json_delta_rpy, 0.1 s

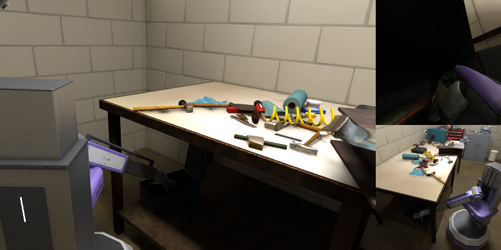R 660 -442 20, -15 -34 -93, 92 -38 -1, 61, tips 13 13 122, 22 88 123, 4 90 123, -12 88 120, -28 85 106. Camera -922 -400 1077, 94 -7 -33, -6 -100 5

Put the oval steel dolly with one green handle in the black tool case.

{"arm": {"position": {"x": -0.1, "y": -0.4, "z": 2.3}, "thumb": {"thumb_x": -0.8, "thumb_y": -1.4, "thumb_z": 0.1}, "ring": {"ring_x": -0.2, "ring_y": 2.1, "ring_z": 0.0}}}
